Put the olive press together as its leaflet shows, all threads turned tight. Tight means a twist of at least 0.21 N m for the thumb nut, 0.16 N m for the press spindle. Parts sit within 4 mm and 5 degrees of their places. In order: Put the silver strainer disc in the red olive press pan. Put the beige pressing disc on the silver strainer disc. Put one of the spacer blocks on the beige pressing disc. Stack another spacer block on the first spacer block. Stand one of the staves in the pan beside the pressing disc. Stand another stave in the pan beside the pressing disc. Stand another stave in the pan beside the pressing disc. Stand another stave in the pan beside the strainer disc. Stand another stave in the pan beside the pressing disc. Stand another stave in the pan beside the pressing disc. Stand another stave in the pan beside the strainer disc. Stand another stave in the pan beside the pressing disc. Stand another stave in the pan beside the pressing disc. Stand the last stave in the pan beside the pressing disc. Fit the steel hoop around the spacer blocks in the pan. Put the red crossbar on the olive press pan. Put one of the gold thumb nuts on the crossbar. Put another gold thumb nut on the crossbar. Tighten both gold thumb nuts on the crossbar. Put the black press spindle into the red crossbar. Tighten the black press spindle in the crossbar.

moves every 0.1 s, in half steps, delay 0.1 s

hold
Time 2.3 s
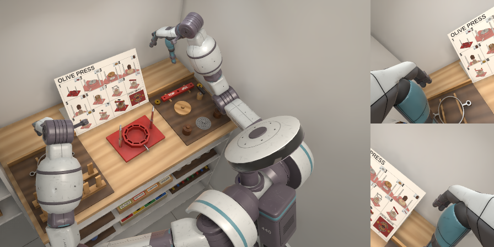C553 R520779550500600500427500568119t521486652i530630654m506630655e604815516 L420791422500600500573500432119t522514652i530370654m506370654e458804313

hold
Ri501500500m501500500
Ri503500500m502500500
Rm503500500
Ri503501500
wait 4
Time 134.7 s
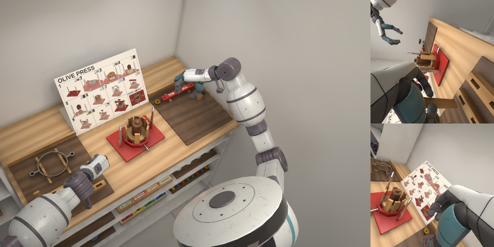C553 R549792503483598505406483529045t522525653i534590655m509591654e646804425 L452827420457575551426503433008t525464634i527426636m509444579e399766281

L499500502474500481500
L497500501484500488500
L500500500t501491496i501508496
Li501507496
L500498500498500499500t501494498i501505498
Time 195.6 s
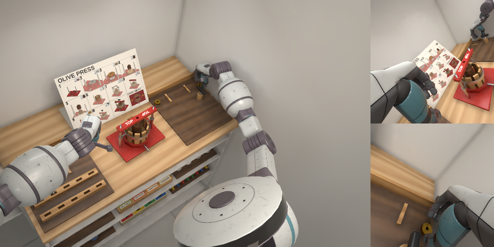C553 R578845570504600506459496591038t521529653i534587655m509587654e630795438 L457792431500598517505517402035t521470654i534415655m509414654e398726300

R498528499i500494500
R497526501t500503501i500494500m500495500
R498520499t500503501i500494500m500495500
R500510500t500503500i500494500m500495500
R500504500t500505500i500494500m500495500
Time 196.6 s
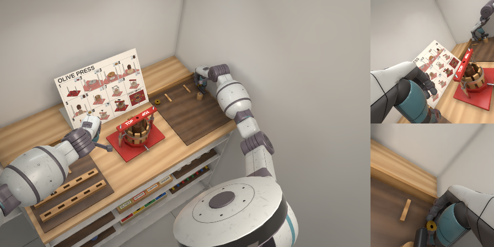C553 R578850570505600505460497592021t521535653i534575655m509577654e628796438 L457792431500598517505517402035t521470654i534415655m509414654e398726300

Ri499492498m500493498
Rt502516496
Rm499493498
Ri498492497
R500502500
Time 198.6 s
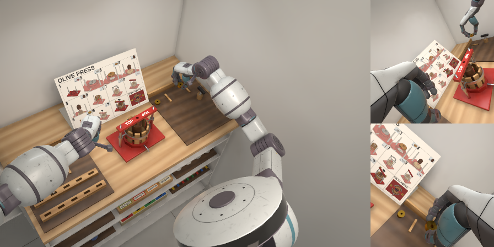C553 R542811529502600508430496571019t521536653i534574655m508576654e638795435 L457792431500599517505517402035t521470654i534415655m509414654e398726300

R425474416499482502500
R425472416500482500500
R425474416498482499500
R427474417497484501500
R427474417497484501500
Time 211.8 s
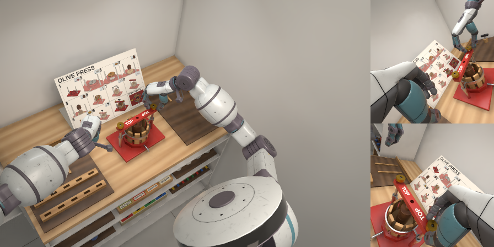C553 R514808490495600497404496529032t521530653i534582655m509583654e631799435 L457792431500598517505517402035t521470654i534415655m509414654e398726300

hold
Rt500502500i500501500 L503500508t500501500i500498500m500499500
L513502533496498500500t500502500i500497500m500498500
L524504562494496499500
L535504590491496500500t500502500e532488606
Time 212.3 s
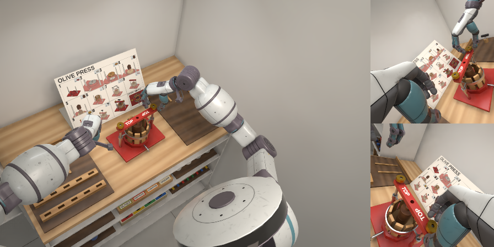C553 R514807490495600498404496529039t521528653i534588655m509588654e631799435 L458792435500599516506516401038t521471654i534413655m509413654e400726307

L541504606489496499500e542486622
L543504611489494499500e551486626
Rt500499500m500501500 L542508606489494499500e558496620
R501496498 L541512604491494500500e561502613
R501494498 L537518595491494500500e562508603
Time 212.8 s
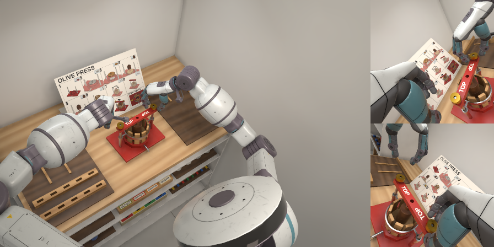C553 R514808490495600497404496529039t521528653i534588655m509588654e631799435 L469794462500600505511505401040t521472654i534412655m509412654e414723338

R501500498 L528540571492494498500e551520579
R500498500500506500500 L517548548496496500500
R498498499502532496500 L505552522
R491502496502552492500 L505550503
R468498494502540492500 L522528491
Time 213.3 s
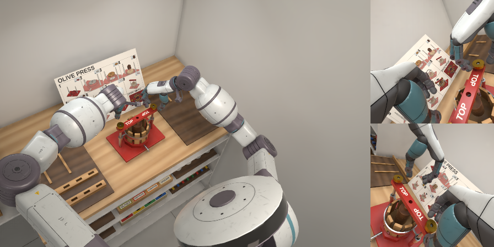C553 R514808490496600498409497542040t521528653i534588655m509588654e631800434 L474805475501600499514499401040t521472654i534412655m509412654e422730351

R447496495503516495500 L540508486
R445500503 L542502482500500500500e505492504
R456504513 L534506474e499492497
R469502527t499507499 L519504465t501506500e489494486
R480500537t497508499 L502504459t500507501
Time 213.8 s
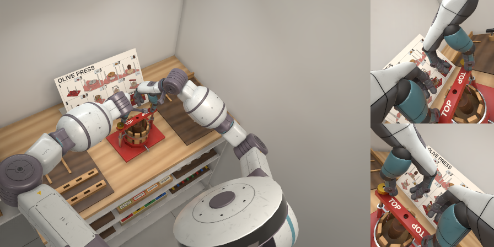C553 R503808491500600499415500553045t524523654i534588655m509588654e619800437 L483807471500600500514500401035t522468653i534412655m509412654e422729351

R498500541t495507499 L480502462t499508501
R517500539t493503500 L465502470t497507501
R533502529t494500500 L455502488t494506500
R540502514t495498500 L454502505t491501499
R540504495t496495500 L462502524t492496499e500498500
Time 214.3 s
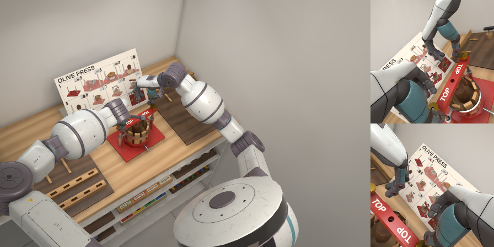C553 R506807499500600499415500553033t521534652i534588655m509589654e621798438 L478807464501600500514500401048t525481654i534412655m509412654e417730344

R536504480t498493501 L476502537t494493499e510498516
R523504466t501491502 L496500540t498491499e518500526
R506502459t503490502 L513500537t501491499e523502531
R486500460t507493501 L529498527t503493500
R470502466t509497501 L537500511t505496500
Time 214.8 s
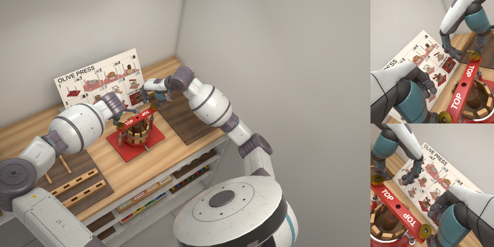C553 R511807493499600500415500553043t514525653i534588655m509588654e627800436 L475807473501600499514499401040t515472652i534412655m509412654e422729350

R459502483t510502500 L539502492t506499501
R457500502t508506500 L532502480
R464500520t504509499 L520502467t504504501
R476500533t501510499 L504502460t503506501
R495500539t498509499 L486502460t501508501e477492469
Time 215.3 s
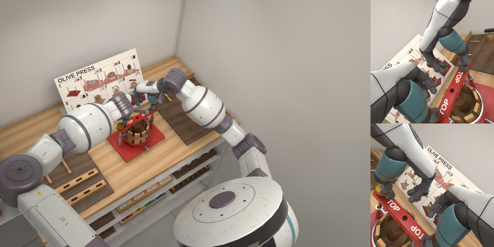C553 R502808493500600499415500553043t527524654i534588655m509589654e618800438 L483807469501600500514500401033t524466652i534412655m509412654e421730350

R512500539t495505499 L471502468t497509501e477492469
R529500532t494502500 L459502483t494508501e480496473
R539502516t494499500 L452502499t491505500e485500480
R540504499 L456502519t490499499
R535504483t496493501 L468500534t492494499
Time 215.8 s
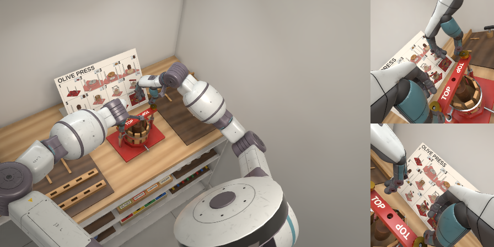C553 R507807499499600500415500553032t522536652i534588655m509589654e623798438 L476808464501600500514500401049t524481654i534412655m509412654e418729344

R524504467t499490502 L491500542t495492499
R511504459t501489502 L510498540t499491499
R492502456t506488502 L527498531t501493500
R474500461t509493501 L537498515t505495500e520496527
R460500477t510499501 L537500496t505498500e513494515
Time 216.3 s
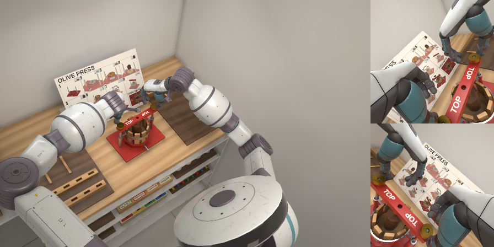C553 R511808492500600500415500553046t515522653i534588655m509588654e626800436 L477808474501600499514499401038t516470653i534412655m509412654e423730351

R455500496t508504500 L534502481t506501501e503494504
R460500514t506508500 L521502470t504503501
R473502529t502510499 L507504461t503505501
R490500540t499510499 L490504460t501507501
R507500541t496509499 L474502466t498509501
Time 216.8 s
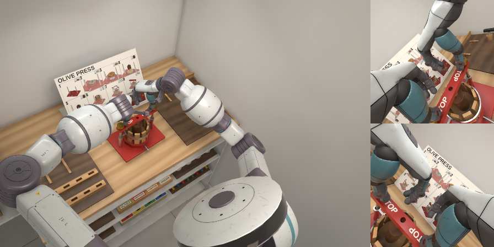C553 R502808494500600499415500553043t528524654i534588655m509589654e618800438 L483807467501600500514500401034t525466653i534412655m509412654e420729349

R525500532t494505500 L461502479t495509501
R537502520t493501500 L453502496t492507501
R540504504t493497500 L455502516t490501500e495496491
R539504488t494493501 L465502532t491495499e506496507
R529504472t497490501 L485500541t494492499
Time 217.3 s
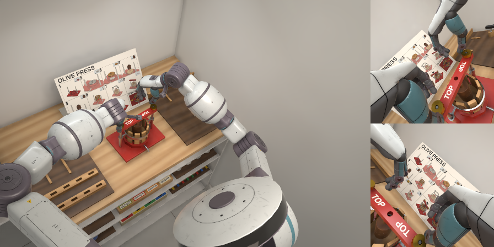C553 R508807499499600500415500553030t520537652i534588655m509589654e624798437 L474808466501600500514500401049t521481654i534412655m509412654e418729345

R516506461t500488502 L505502540t498491499
R496504456t504488502 L524498534t501493499
R478500458t507492502 L535496519t504494499
R462500473t509497501 L539498501t506496499
R455500492t509503500 L536502484t507499500e506494507
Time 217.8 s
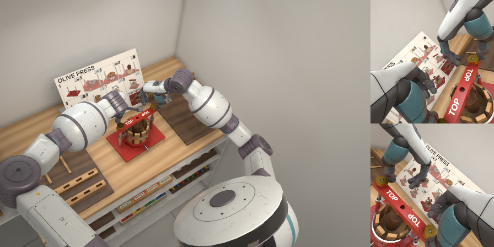C553 R509808491500600500415500553048t517519654i534588655m509589654e625800436 L479808474501600500514499401036t516469652i534412655m509412654e423730352

R459500512t507508499 L524504472t505502501e494492493
R469502527t503511499 L511502463t504505501e486494482
R486500538t500511499 L495502460t502507502e478498472
R503500539t496509499 L478502463t499509502e476498466
R521500534t494505499 L465502477t496509502e479498470
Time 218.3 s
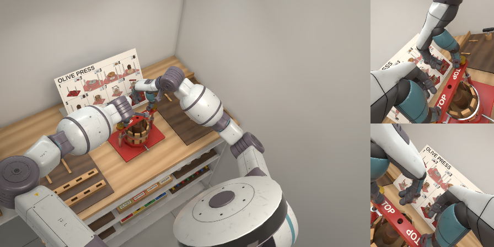C553 R502808496500600499415500553039t528528653i534588655m509589654e618800438 L483808466501600500514500401035t528468653i534412655m509412654e420729348

R535502525t493502500 L453502491t492507501
R547504513t493498500 L447504508t490502500
R548504505t495495501 L447502519t491496499
R533502500t497492501 L467498518t494493499
Rt500495501 L490500506t499495499
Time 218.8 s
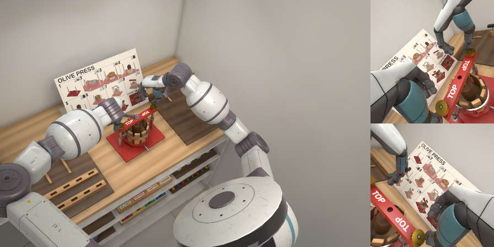C553 R511808500500600500415500553036t520531653i534588655m509588654e626798437 L472808466501600500514500401045t519477654i534412655m509412654e417729344

Rt502497500 L500500500t502497499
Rt502499500 Lt503498500
hold
hold
R499502502
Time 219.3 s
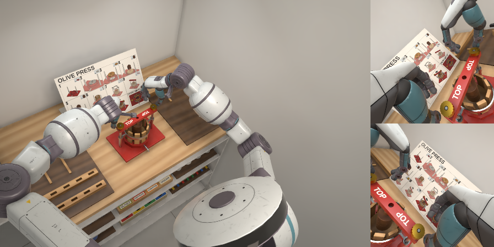C553 R512808500499600500415500553040t521528653i534588655m509589654e626798437 L471808466501600500514500401040t521473653i534412655m509412654e417729344

hold
hold
hold
R500500478 L508498520
R498500457 L520498536e524496534
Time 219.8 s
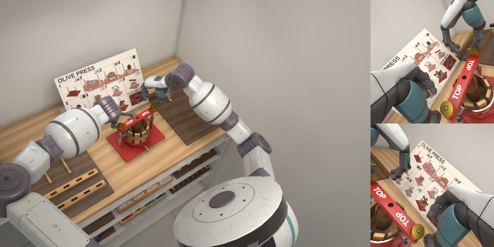C553 R512808498499600500415500553040t521528653i534588655m509589654e626799437 L472808468501600500514500401040t521472653i534412655m509412654e418730345

R492500452 L532498540
R479500459t505501501 L536498526
R465500470t507503500 L541500506t504500500
R456500486t508506500 L539502488t505502500
R455500507t506510499 L528502473
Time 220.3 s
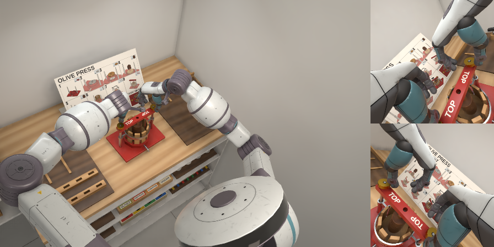C553 R507808490500600500415500553048t522520654i534588655m509589654e624801436 L481807473501600500514500401036t520468653i534412655m509412654e423729352

R461502526t502512499 L515502463t503505501e488492483
R481500540t499511499 L497504459t501507501
R500500542 L480502462t498508501
R519500535t497500500 L466502473t496507501
R531500524t497496500 L456500486t493506501
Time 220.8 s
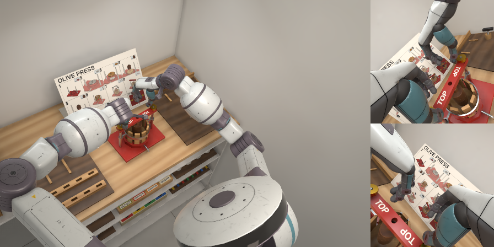C553 R504808498500600499415500553034t524533653i534588655m509589654e619799438 L481807464501600500514500401043t528475654i534412655m509412654e419729346

R541500511t497495500 L453500506t491502500
R546502497501500498500t497493501 L459502525t491497499e500498500
R540504477t498491501 L479502539t494493499e512498517
R530504456t500491501 L500500542t497492499e520500527
R505500447t501494501 L519500534t501494499e523502531
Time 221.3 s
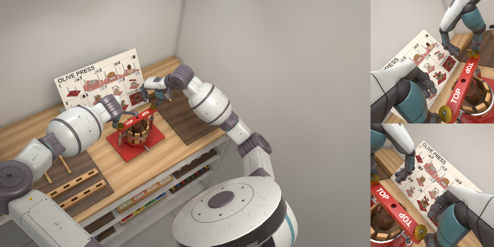C553 R513808496500600500415500553041t519527653i534588655m509589654e629799436 L473808470501600499514499401044t516476653i534412655m509412654e420729347

R477498449t502497501 L534498523t504495500
R453500464t501501500 L537500506t506497500
R442502486t501503500 L539502492t507499501
R447500515 L530502474t506502501
R457500535t500502500 L521502461t505505501
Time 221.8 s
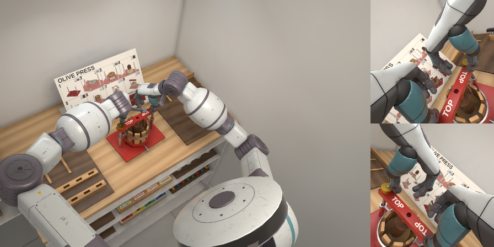C553 R503808489500600500415501553041t521526654i534588655m509589654e620801437 L482807472501600500514500401034t522466652i534412655m509412654e423729351

R480498550 L502502454t503507501e478494472
R501500554 L484502455t500509501e474492466
R525498545 L463500462t497508501e471494462
R542498533 L449500476t494506501e475498464
R552500511 L445502503t493503500e487500481
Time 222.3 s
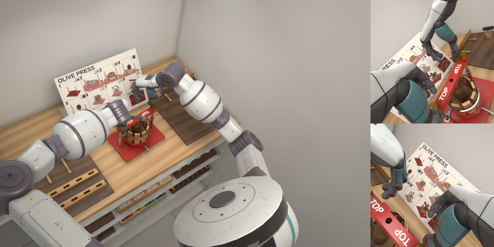C553 R505808501500600499415501553040t521527654i534588655m509589654e619798439 L478808462501600500514500401044t525476654i534412655m509412654e417728344

R552500494 L452500526t494499500
R536504489 L473502525t498497499
hold
Lt501497500
hold
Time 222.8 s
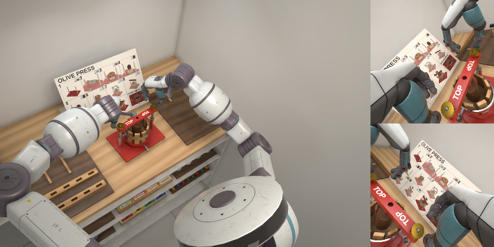C553 R512808500500600500415500553040t521527654i534588655m509589654e626798437 L471807467501600500514500401041t521473653i534412655m509412654e417728344

hold
hold
hold
L503500499
hold
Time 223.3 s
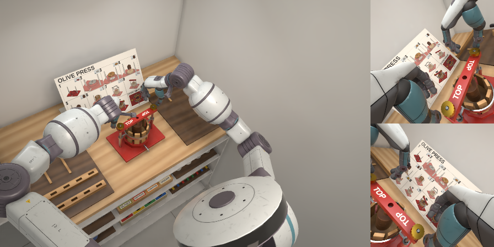C553 R512808500500600500415500553040t521527654i534588655m509589654e626798437 L471807466501600500514500401040t521472654i534412655m509412654e417728344

hold
hold
R512500484t500505500i500496500m500497500 L509500480t500496500i500505500m500503500
R521500466t500503500i500498500m500499500 L522500464t500497500i500502500m500501500
R516500452t501508498i500496499m500497499 L537500464t501492498i500505499m500503499e494494493
R501500452499492502500t500502500i500498500m500498500 L543498479500494500500t500498500i500502500m500502500
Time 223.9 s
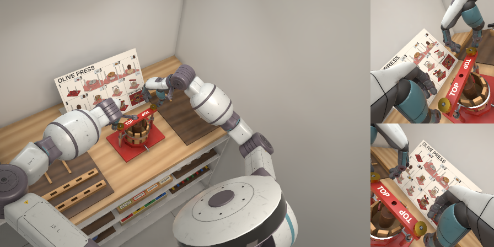C553 R514808496500600500415500553035t521530654i534585655m509587654e630799436 L474808462501600500514500401035t521469654i534415655m509414654e415728341

R495502469500458500500t500503500i500498500m500499500 L532500493500464500500t500496499i500503499
R497502492498422499500t500507499i500496500m500497500 L513502502498430499500t500502501i500500501m500500501e534500545
R500502504498404499500t500499500i500501500m500498500 L502502505498412499500t500501500i500499500m500501500e545498559
R499500506497398501500t500498500i500501500 L500500504499408502500i500499500
R499502502497396501500e428478530 L500504500499406502500e559510572
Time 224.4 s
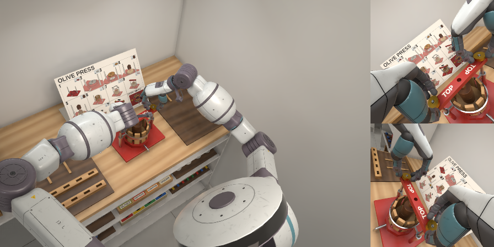C553 R514808490500600501400500502027t522535653i534582655m509584654e627794439 L479807460502600500559499419031t522467653i534416655m509415654e424729352

R497498501497394501500 L500500500499404502500
R496498500498392499500 L498498499498404504500e571516574
R496498500498392499500t500501500i500499500e406448540 L500502500496404503500t500499500
R497498501499392497500t500504500i500495500m500496500e424418544 L502500501497406501500t500496500i500504500m500504500e574510564
R499498502501396498500e442392548 L502502501497408501500m500505500e575478560
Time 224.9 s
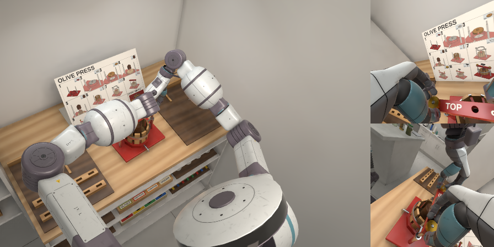C553 R514809490499600500440499420030t522533653i534583655m509583654e606783449 L479808460501600501600499491031t521467653i534416654m509416654e440733369

R501496503501430498500t499500500i500495500m500496500e466408535 L500496500498436504500t500496500i500504500e560462542
R503498499498474499500i500495500m500496500e492450516 L500498500497476501500t500501500i500505500m500505500
R501498498498528499500t500498500i500499500m500496500e538480505 L498500499497526501500m500505500
R500498500500574500500m500496500 L498500499500568500500i500499500m500505500e460468468
R502498501500602500500m500496500 L501500498500592500500t500496499i500501499m500500499e438474448
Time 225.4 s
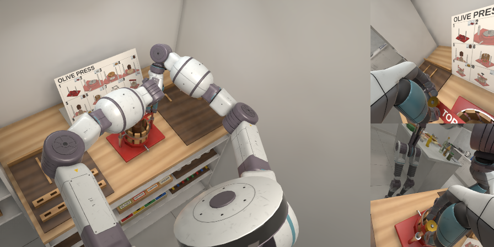C553 R514808490500600500462500407024t521533653i534578655m509577654e610771453 L479808460500600499599500513023t521467653i534422655m509424654e444726371

R502498501499608502500t501505499i500496499m500499499 L501498498500598500500t500489498i499504499m500501499
R501500503501608503500t501511498i499492498m500496498 L501500498501598498500t501483496i499507498m500504497
R501500503501606503500t501516496i499491497m499493496 L499498502501596498500i499508498m500506498e431484430
R501498503500600504500i499493498m499491497 L499500502501590498500i499509498
R501498503500592504500i499493498 L501498503503584499500t499486496e446492437
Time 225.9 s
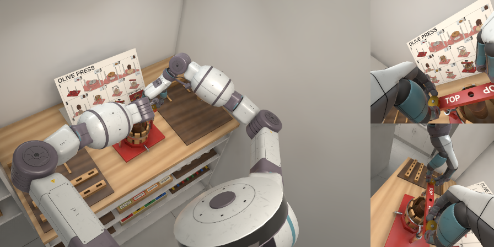C553 R514809490502600499403502476020t522536653i534575654m509578654e636772447 L479808459499600499574500433020t523463653i534421655m509425653e427722355

R501498503501588503500e551516477 L501500503502580496500t497486496i499510497
R500498500501586503500e527542475 L501500503502580496500m500503499
R500500500501586503500m500491496 L499500502502578496500
R501498503502590501500 L502498501501560498500
R501498503503592499500 L502498501501530498500t494487496
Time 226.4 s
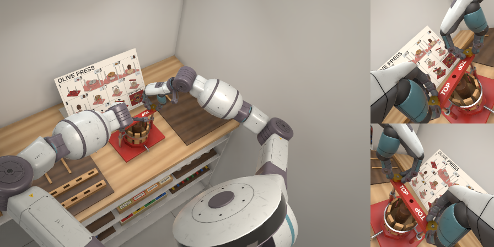C553 R514809490500600498414501550018t519537652i534574654m509578655e642778442 L479808460500600500514500401017t526462653i534422655m508427653e417722343

R502498501503596499500t505513497 L504498502
R504498502503602499500 Lt492488496m501501499
R504498502503590499500t508513497m499490496
R502498501503554499500
hold
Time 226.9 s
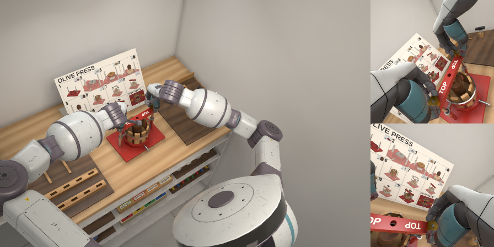C553 R513809490499600499476501597018t518537652i534574654m509578655e630785443 L479808460501600500507500400018t523462653i534422654m509426653e417722343

hold
R504498502501494498500t506511497m500492497
R504498502501488498500t502504499i499498499m500497499
R504498502500486500500t499500500i500501500m500501500
R504498500500486500500t499500500
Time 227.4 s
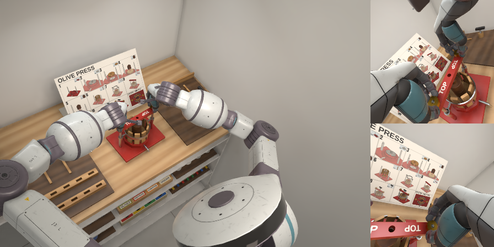C553 R513809490500600500474500597019t519536652i535574654m509578655e631785443 L479808460501600500507500400018t522462653i535422654m509425653e417722343

R503498499500488500500t499500500i500501500m500501500
R502500501500488500500t500499500m500501500
R502500501500486500500t500498500i500501500m500502500
R502498501500480500500t500495500i500504500m500505500
R500500500498450499500
